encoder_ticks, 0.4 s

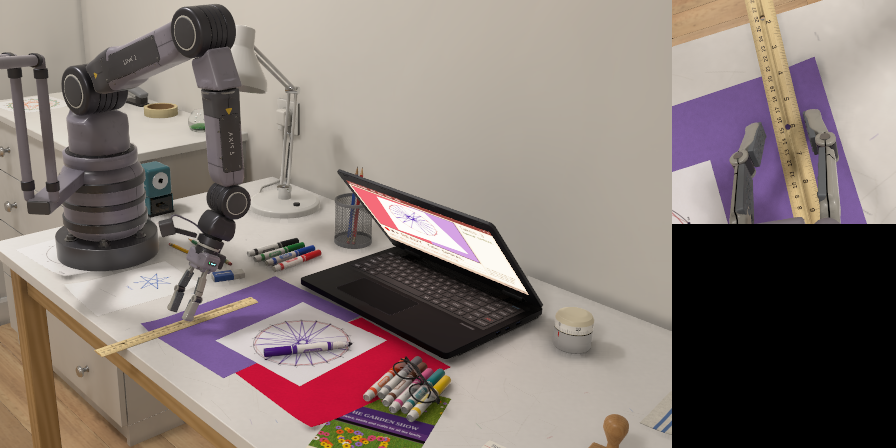R joints 38 62 114 -77 31 -8, 227 -305 784, -36 -36 -86, -71 70 0, 34. Camera 556 -1588 1432, -5 93 -35, 100 6 2
2482,2750,3350,1177,2400,1958,34

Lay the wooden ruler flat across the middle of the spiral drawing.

2487,2781,3334,1144,2396,1991,34
